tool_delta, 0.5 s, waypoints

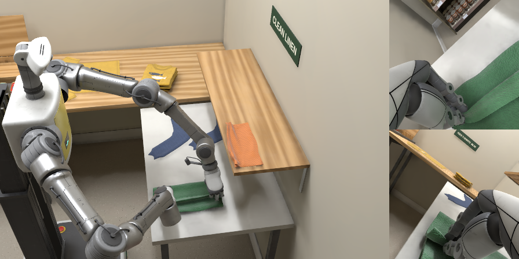R -137 1393 1172, -7 91 42, -13 -42 90, 0, tips 17 40 135, 22 56 136, 7 57 136, -11 52 131. L 86 1392 1207, 13 96 26, -26 -22 94, 0, tips 17 -40 135, 28 -52 135, 10 -58 138, -11 -51 131. Base. Camera 2194, 0 64 76, 100 0 0

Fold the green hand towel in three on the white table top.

R500498498500500500544t496478499i502527499m499527499r500530500 L500498499500500500545t496522498i497471501m497472498r500469500 B500500500
